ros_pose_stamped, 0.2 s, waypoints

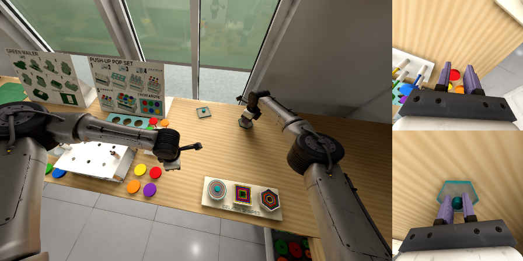R 712 -240 26, 0 0 -100, 76 -65 0, 21. L 400 111 104, 0 0 -100, -98 -21 0, 29. Base. Camera 229 7 630, 54 5 -84, 10 -100 0
right_pose: {position: {x: 0.7116, y: -0.2397, z: 0.0264}, orientation: {x: -0.909, y: -0.418, z: 0.000, w: 0.002}}
right_gripper: {position: 0.0210}
left_pose: {position: {x: 0.3999, y: 0.1114, z: 0.1036}, orientation: {x: 0.779, y: -0.627, z: 0.000, w: 0.001}}
left_gripper: {position: 0.0287}
base: {forward: 0.0000, left: 0.0000, turn_left: 0.000}

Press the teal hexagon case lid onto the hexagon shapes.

right_pose: {position: {x: 0.7116, y: -0.2397, z: 0.0504}, orientation: {x: -0.909, y: -0.418, z: 0.000, w: 0.002}}
right_gripper: {position: 0.0195}
left_pose: {position: {x: 0.4112, y: 0.1185, z: 0.1186}, orientation: {x: 0.787, y: -0.617, z: 0.000, w: 0.001}}
